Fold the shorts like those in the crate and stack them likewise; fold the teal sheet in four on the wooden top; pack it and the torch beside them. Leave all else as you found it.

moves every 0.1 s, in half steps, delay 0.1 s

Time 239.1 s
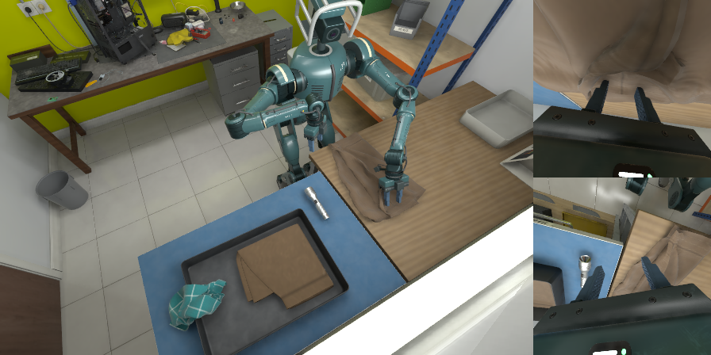C557 R544711428514598490555500583066e463673423 L626753374514584448596500527044e643688472

L502504499500500500496
hold
hold
L500504500500500500490
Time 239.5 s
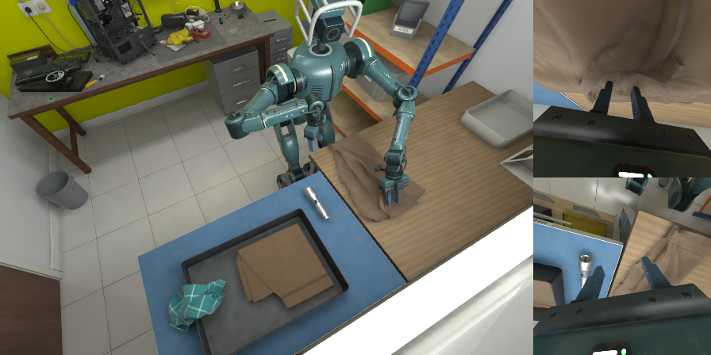C557 R544711428514598490555500583066e463673423 L626753374514584447596500526033e643688472

L500502500500500500490
L500502500500500500492
hold
hold
L501504502502500499504
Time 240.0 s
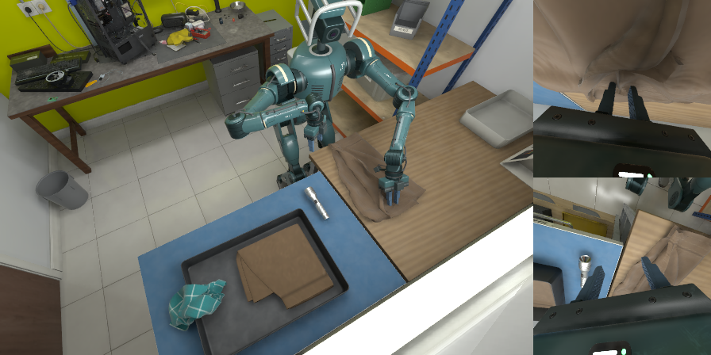C557 R544711428514598490555500583066e463673423 L626753374514584447596500526023e643688472

hold
L500502500
L500502500500500500491
L500502500500500500491
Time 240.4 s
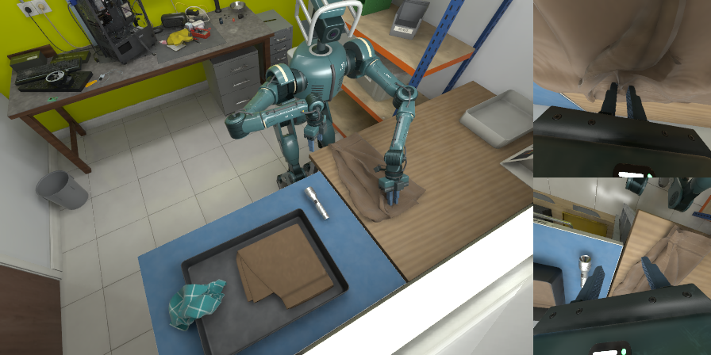C557 R544711428514598490555500583066e463673423 L626753374515584448596500526016e643688472

L500504500500500500494
hold
L502502499
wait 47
L499492498
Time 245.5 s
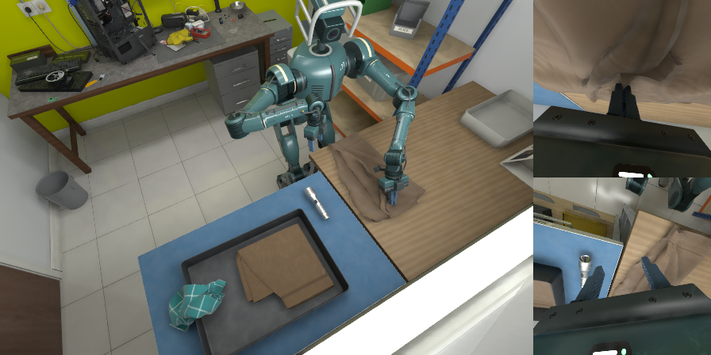C557 R544711428514598490555500583066e463673423 L626753374514584447596500526003e643688472

L497482497
L495476495
L495474495
L495474495500500500495
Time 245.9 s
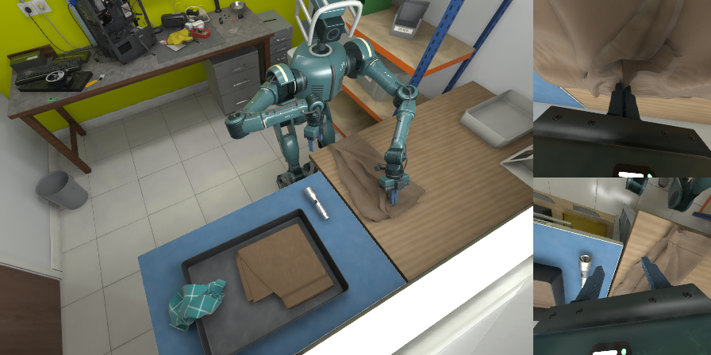C557 R544711428514598490555500583066e463673423 L625749374515584448596500526003e642687472

L495476497
L496486499
hold
hold
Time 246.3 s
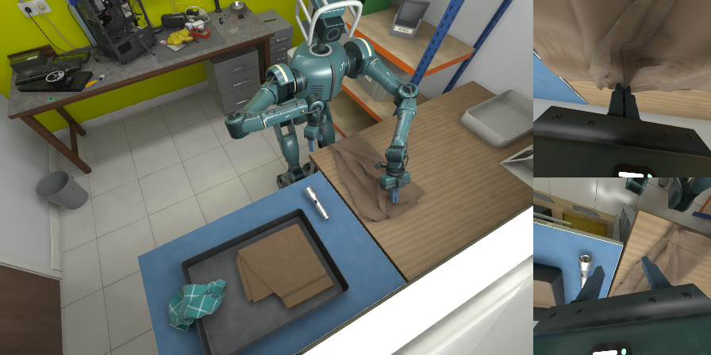C557 R544711428514598490555500583066e463673423 L624745373515584448596500526002e642685471

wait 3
L497484497498500501500
L493468491496502499500
L491460490494502500500
L490460492494502500500e502476499
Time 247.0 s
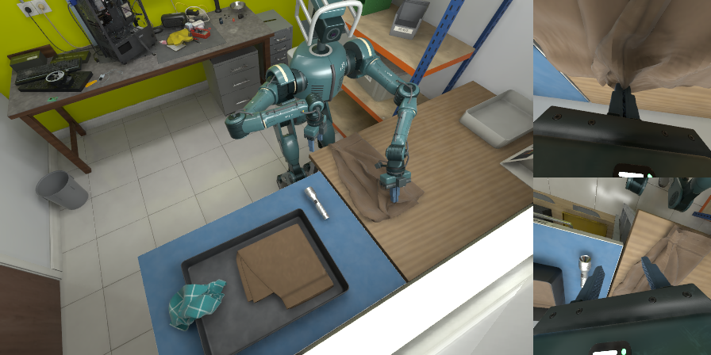C557 R544711428514598490555500583066e463673423 L624742372515583446597500526002e642683471

L492462492494502500500
L493462491495502497500
L492462492495504497500
L489464489493504498500
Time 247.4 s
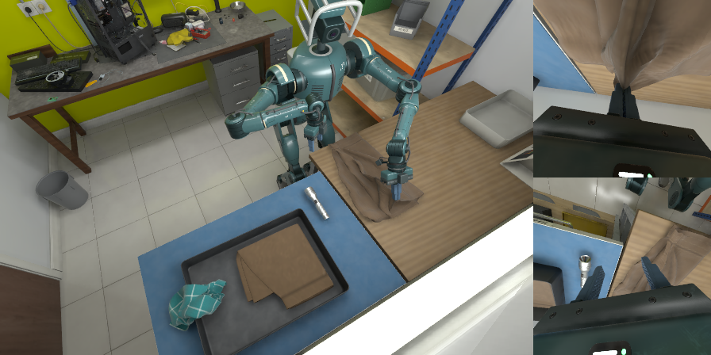C557 R544711428514598490555500583066e463673423 L622734370515581443597500525002e642679471

L481478484491504498500
L469492477489504499500
L462498475489506499500
L464500475489506499500
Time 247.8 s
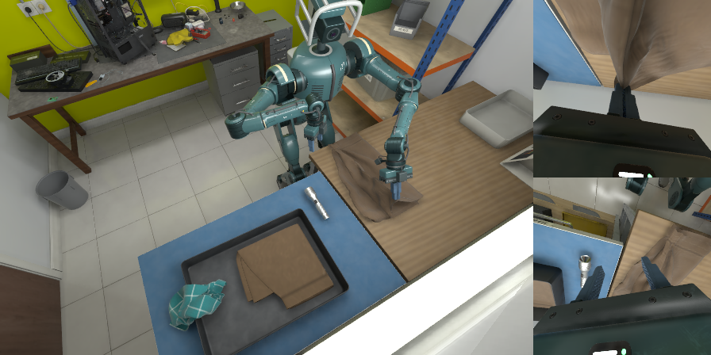C557 R544711428514598490555500583066e463673423 L618729367514577437598500521002e640678470

L464500475489506499500
L466502476489506497500e474504488
L472512481491506498500e478506489
L479526485494504500500
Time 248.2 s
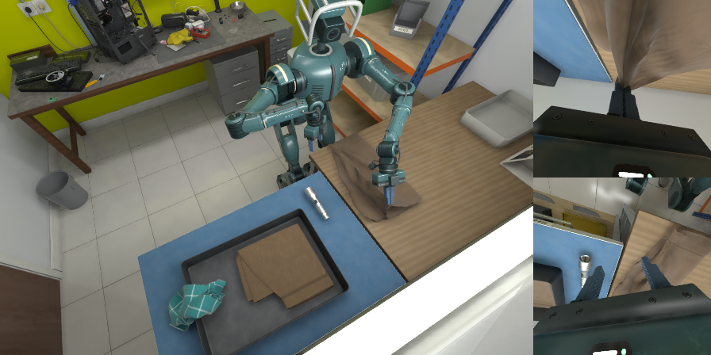C557 R544711428514598490555500583066e463673423 L610729362512571431599500517002e634680467

L486532487496504499500
L484534488496504499500
L486532487496504499500
L484534488496504499500
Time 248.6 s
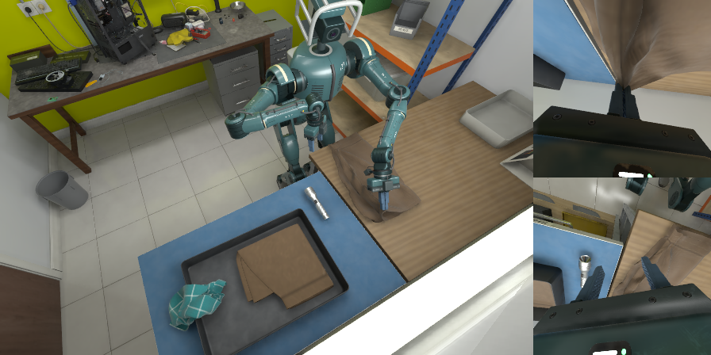C557 R544711428514598490555500583066e463673423 L606735359510569428599500514002e630684466

L484532488494504500500
L484532486494504500500
L484532486496504499500
L484532488496504499500
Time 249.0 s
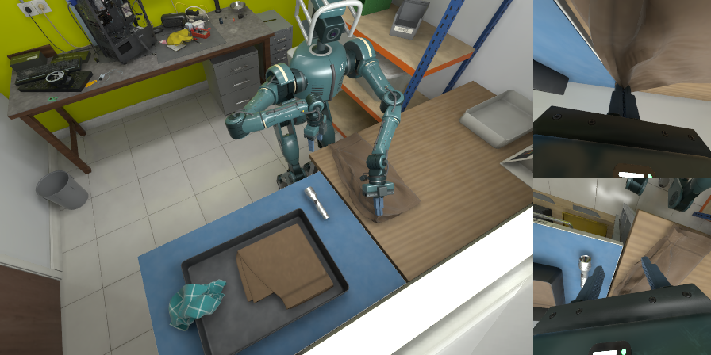C557 R544711428514598490555500583066e463673423 L603742356508566425599500511002e626689465

L490520494
hold
hold
hold
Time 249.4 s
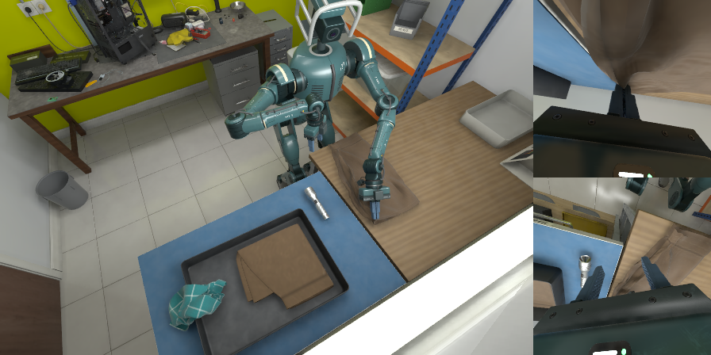C557 R544711428514598490555500583066e463673423 L600746354507564423600500509002e622692465

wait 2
L496508495
L492516492
L487522491
L487518491500500500522
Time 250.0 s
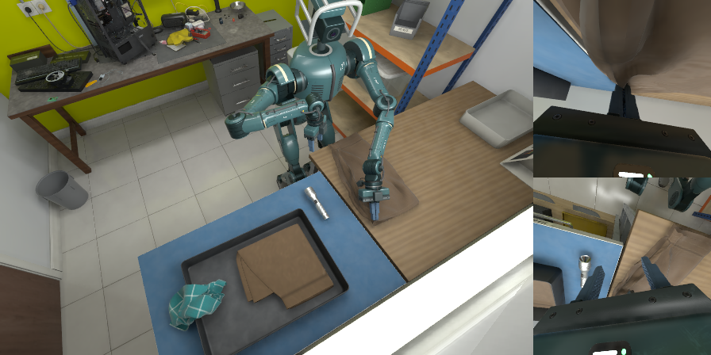C557 R544711428514598490555500583066e463673423 L600748353507564424600500509002e620694464

L486510494
L484502496
L489498497
hold
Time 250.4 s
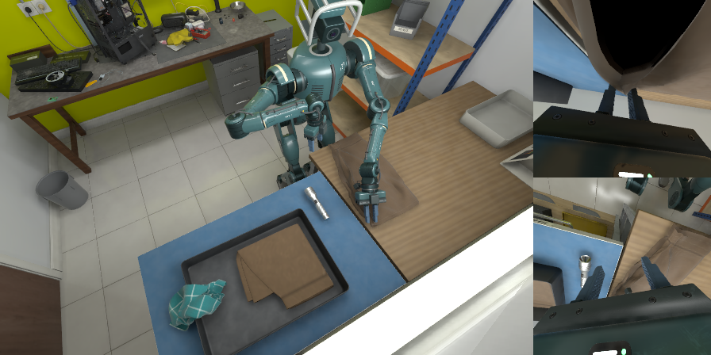C557 R544711428514598490555500583066e463673423 L597750352507564424600500509024e614696464

L498500501
hold
hold
L497470505502500499510
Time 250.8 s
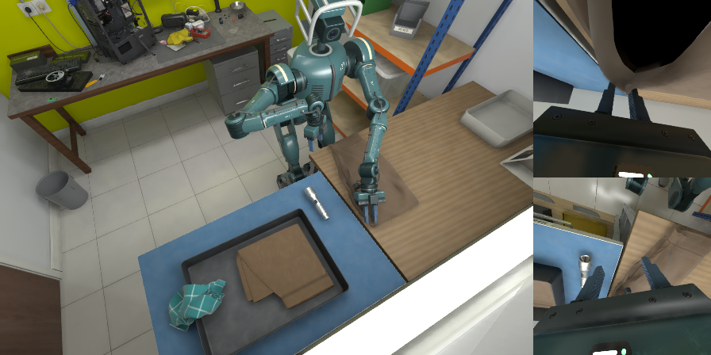C557 R544711428514598490555500583066e463673423 L596750352507564424600500509024e613696464

L497440511504500501520e539454498
L498426515504500501500e541442497
L498432521506500500512e537452500
L501436543511496503500e555446510
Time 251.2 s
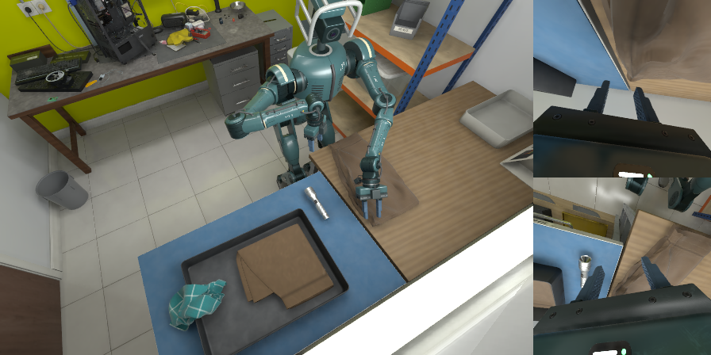C557 R544711428514598490555500583066e463673423 L596740354507566425600500509044e619688463

L511440570518492505507
L514442583522492504500
L513444586522492506508
L513444586522490506500
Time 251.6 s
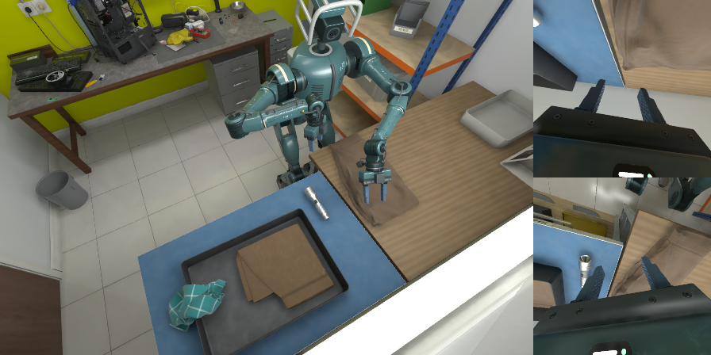C557 R544711428514598490555500583066e463672423 L597727367508574433599501514058e632676467

L515444585522490506507
L513446586522490506500e539452529
L513446586522490506507
L513444586522490506500
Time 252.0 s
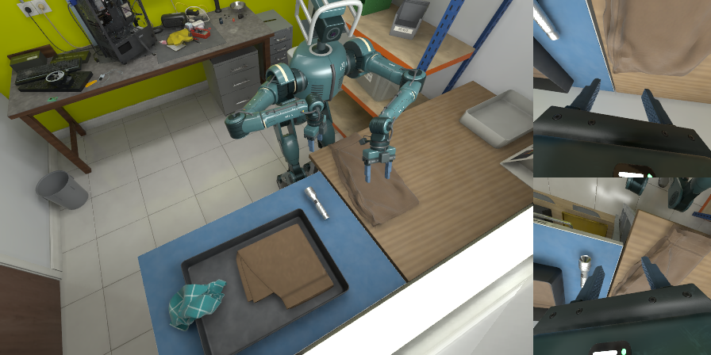C557 R544711428514598490555500583066e463672423 L600715385509584446598503522073e643667473

L513442586522490506508
L513442586524490506500
L513444586524490506507
L513444586522490506500e521464532
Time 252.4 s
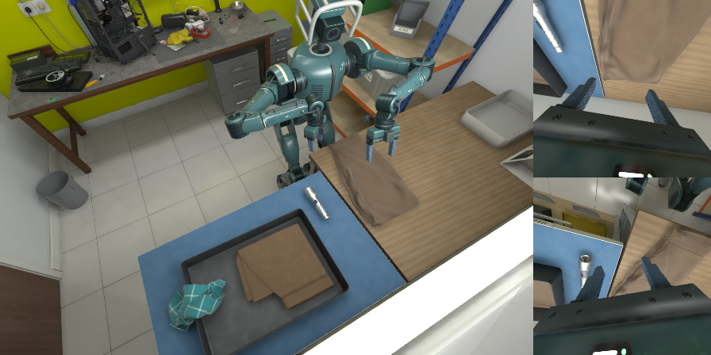C557 R544711428514598490555500583066e463673423 L603702403509592461595503530088e650659479

L513444586522490506507e520464534
L511442586522490506500e517468533
L511442586522490506508e517472531
L513442586522490506500e517474531
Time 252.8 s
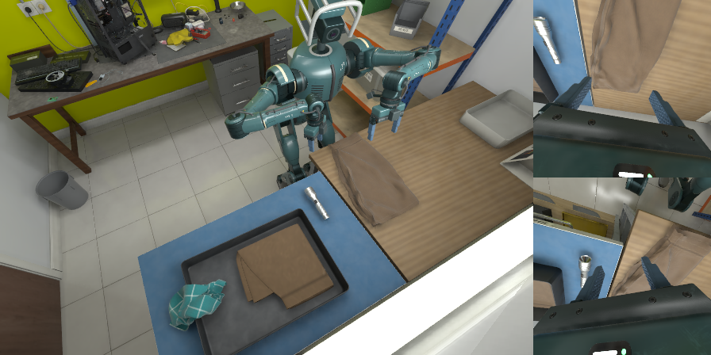C557 R544711428514598490555500583066e463673423 L606690422507597476593502537102e654651487

L512444582522492506500e511466534
L507464550e504474524
L502488516506498500500e500488508
hold
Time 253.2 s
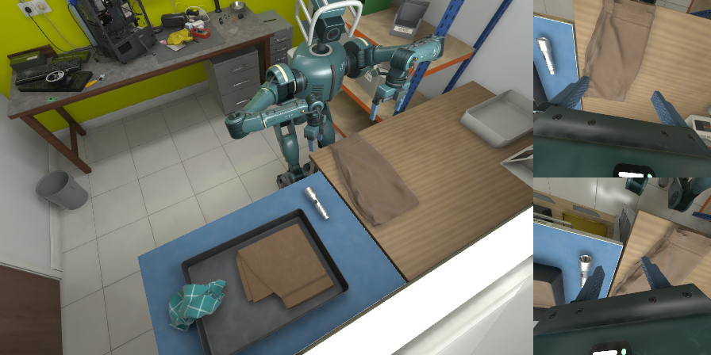C557 R544711428514598490555500583066e463673423 L608679437505599489591500542110e657645494

hold
R534516495501486504508 L516500506501504502500
R569530487502470506515 L534500511501508502500
R587536484502464508500 L547502512500510500500e525502532
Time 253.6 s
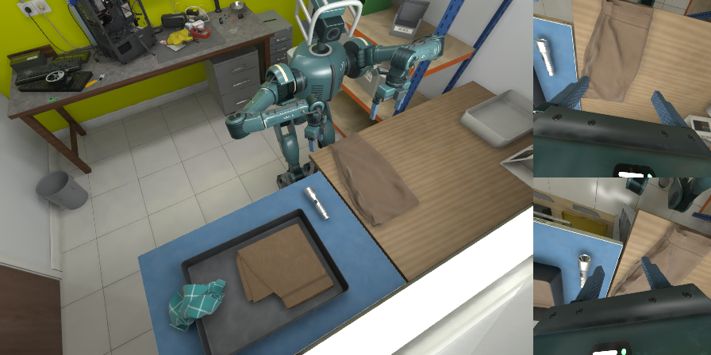C557 R546712427514599491552500585066e465673421 L609679438505599490591500542110e658645494

R585534485502464508513e592504466 L545502513500512500500e523492537
R583534486500466508500 L541498512500512500500e522496533
R585534485500466506508 L542498511500510500500
R585536483502464506500 L545500513500510500500
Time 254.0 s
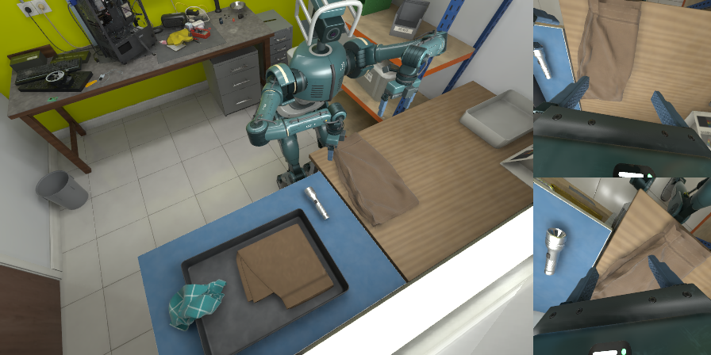C557 R565720424509599495528502596088e485674414 L618679440503599490594500534110e663645501

R583536484502464506507 L543500513500510500500
R583536484502466506500 L541500512499512498500
R585534483502466508507 L542500511499512498500
R585534483500464508500 L543500513500510500500
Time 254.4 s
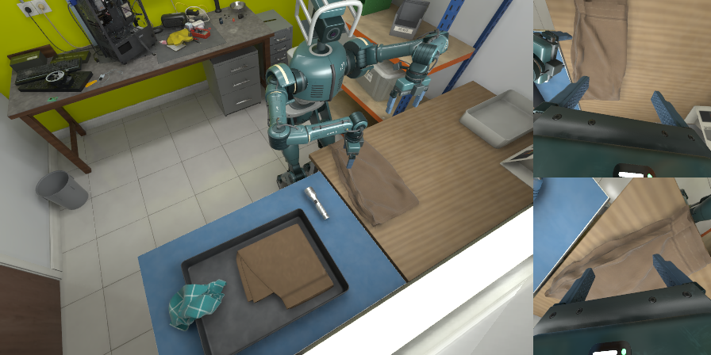C557 R583728421505600499503501600103e505678412 L628679443503599490596500526110e668648506

R577536485500466506500 L541500512500510500500
R545542490501480502500 L525500508
R513548494e511518503
R495552495
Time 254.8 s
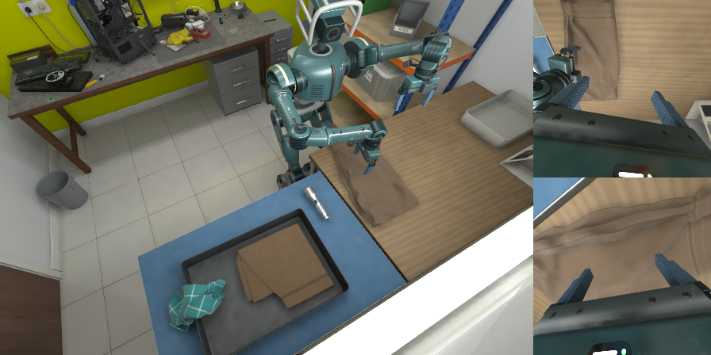C557 R598736418499600500480500598110e522682414 L636679445502599490598500520110e671651511

R493552496
R493552498
R491548498
R482532497
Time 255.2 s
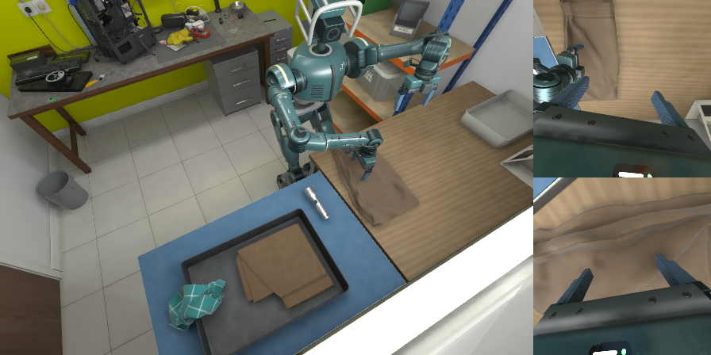C557 R597747417500600500480500598110e521687414 L636679445502599490598500520110e671651511

R475510492
R468500490
R468500490
R469500492
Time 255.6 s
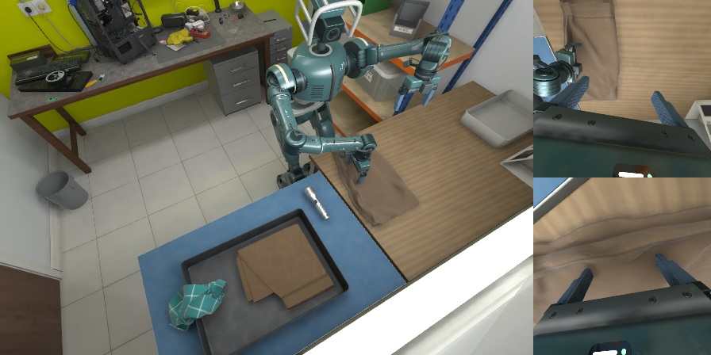C557 R592751416500600500480500598110e516689413 L635679445502599490598500520110e671651511

R469500492
R471502493
R473502493e474490497
R473502493e479494498
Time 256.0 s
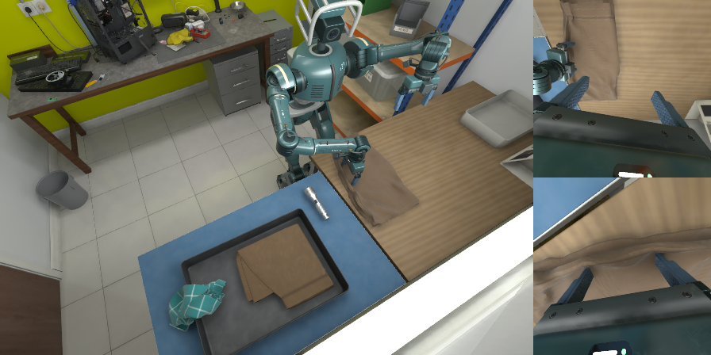C557 R585751414501600500480500598110e510689412 L635679445502599490598500520110e671651511

R473502493e477496498
R475504492
R477502492
R480502495
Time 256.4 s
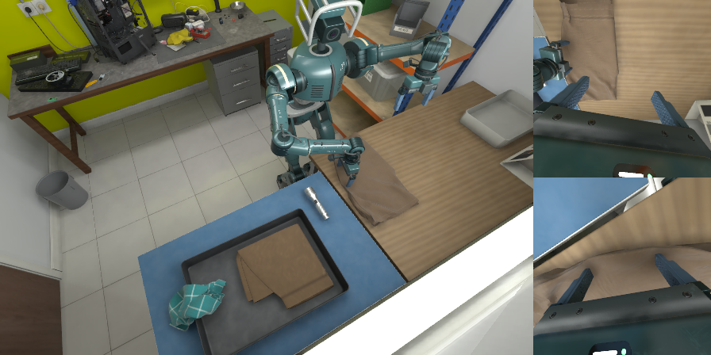C557 R580752413500600500480500598110e504688412 L635679445502599490598500520110e671651511

R485502498
R487502497
R487500497
R487482499
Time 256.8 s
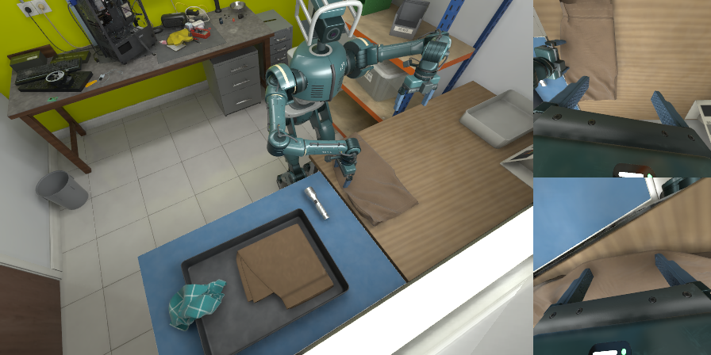C557 R576752412501600500480500598110e501688412 L635679445502599490598500520110e671651511

R487462499
R487452499
R487450499
R487452499
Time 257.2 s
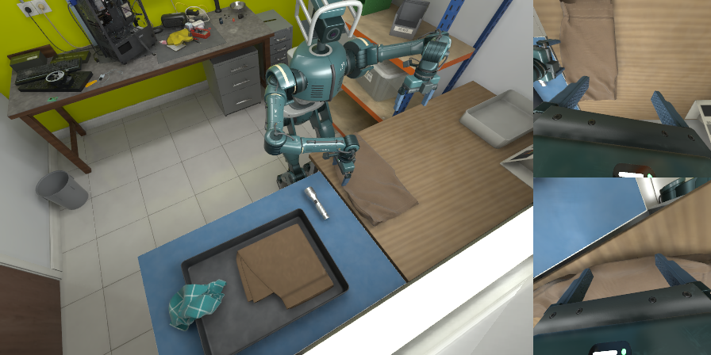C557 R573745412500600500480500598110e498685412 L635679445502599490598500520110e671651511

R487454499
R492472500
hold
R500500500
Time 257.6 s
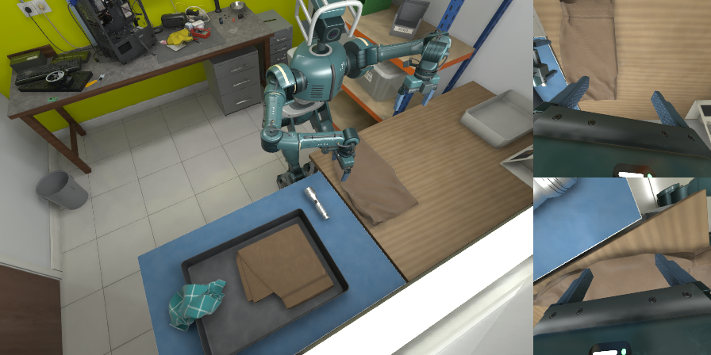C557 R571737412500600500481500598110e495681412 L635679445502599490598500520110e671651511

hold
R501500504500498500495 L499504502500502500495
R501500518499496498500 L489522511500514500500
R504500536499494498493 L479544520498528499493e513514517
R504500545499494496500 L474554526498534499500
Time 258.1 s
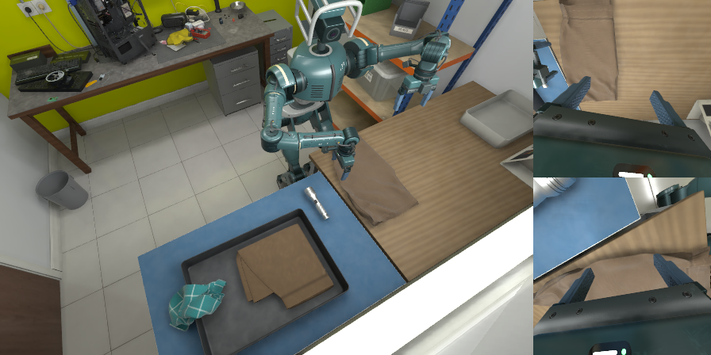C557 R571737413501600500479500598105e495681412 L635681446502599490599500516105e672652511

R504500546499494496494 L472554528498536499495
R502502545501494496500 L472554526499536498500
R503502547501492496495e500494500 L472554528499536498494
R502500545499494496500e504494499 L472554528498534501500
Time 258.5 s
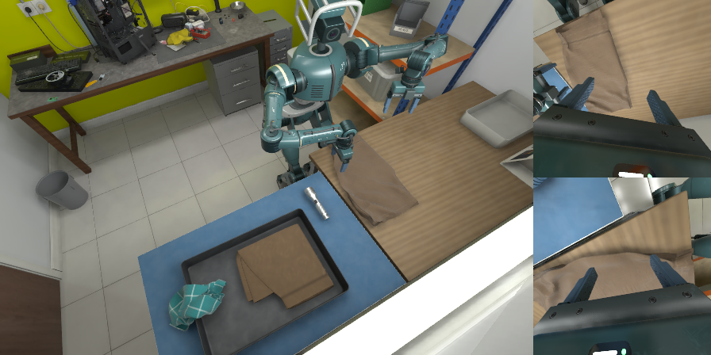C557 R572737423504600499475502597094e495682412 L629693452500599488599498489094e675657515

R504500546499494496494 L472556528498534501495
R504500546501492496500 L474556526499534498500
R503500547501492496495 L472554526499536498494
R502500545499494496500 L472554528498536499500e508518508
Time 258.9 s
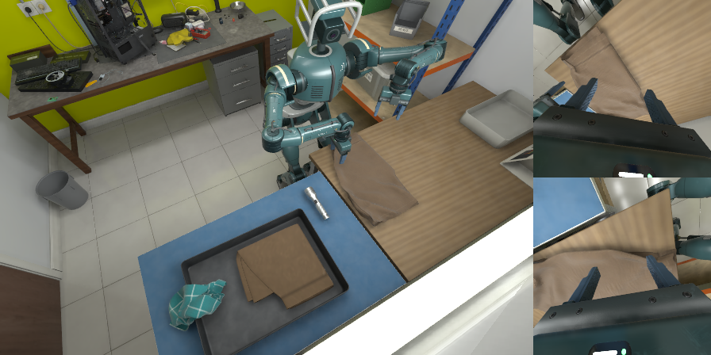C557 R573737433507600499470503595083e496681412 L623704458498599487593497464083e677663517

R504500545499494496494 L474554528498534499495
R504502545501492496500 L474554528498534499500
R503502547501492496495 L472556526499534498494
R504500546499494496500 L472554526499534498500
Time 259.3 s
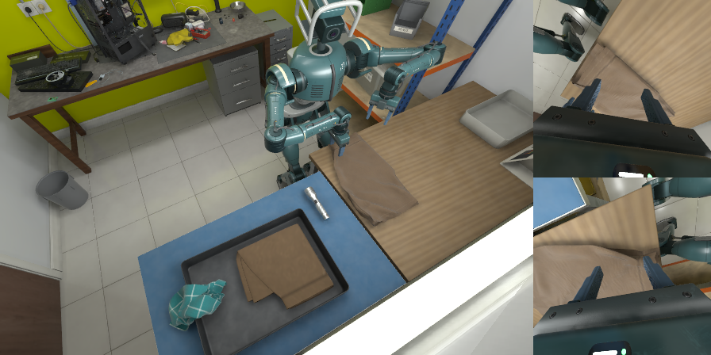C557 R573737443510600499465504594072e499682412 L617716464495599486581496441072e679668518

R504500545499494496494 L472552526498536499495
R503500547501492496500 L472554528498536499500
R503500547501492496495 L472556528498534501494
R504500545499494496500 L472556528500534500500
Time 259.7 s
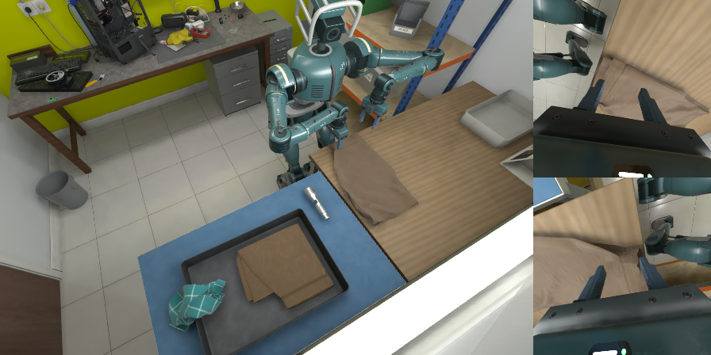C557 R574737453513599499460506592061e503682412 L611728470493599487562494422061e679673516

R503500543499494496500 L476550525499532498500e496518486
R501500527 L484530517499522498500
L493510506
R500500500
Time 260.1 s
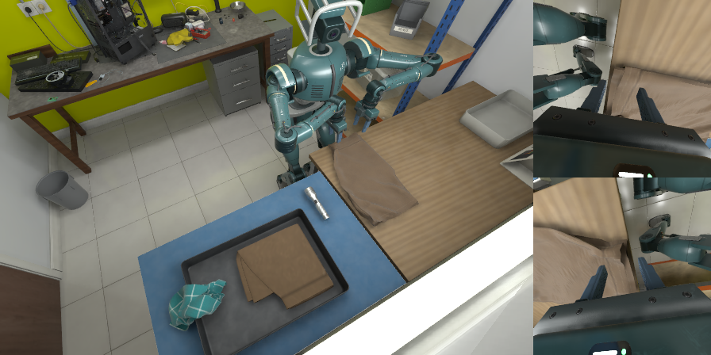C557 R574737461516599499457508590056e509683412 L606738475491599488544493410055e679678514

hold
hold
hold
R502520493499500504496 L500520494501498498503
R505540488498500507493 L498542486502498493505
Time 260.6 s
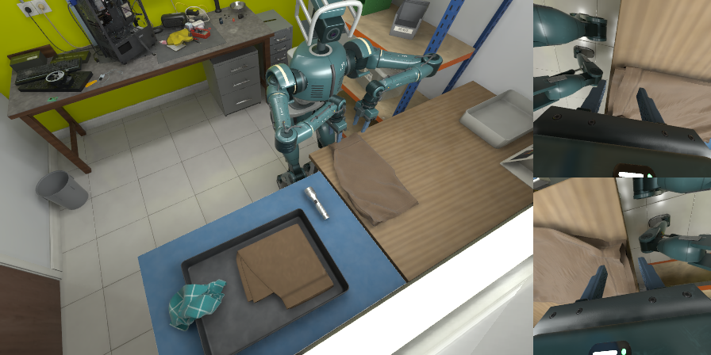C557 R574737461516599499457507590056e509683412 L606738475491599488543493410055e679678514

R508548485496500507500 L498552484504500493500
R506544486496500507500 L496548486504500493500
R504538491 L498540492
R501530498 L499530496
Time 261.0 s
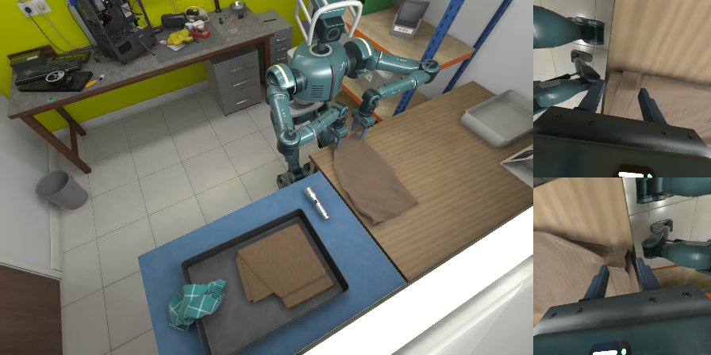C557 R576746458510599497456507590049e511687412 L605747473496599491543494410060e676683507

R500526500 L500526500
R500524500 L500524500
R500516500 L500516500499500498500
hold
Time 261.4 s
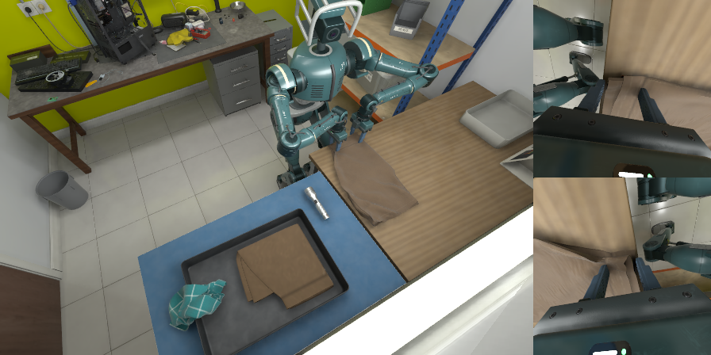C557 R576752458510599497456507590049e512690413 L605754472496600491544493410060e675686506

hold
R498504501501500502500
hold
R500504500501500502496 L500502500501500502495
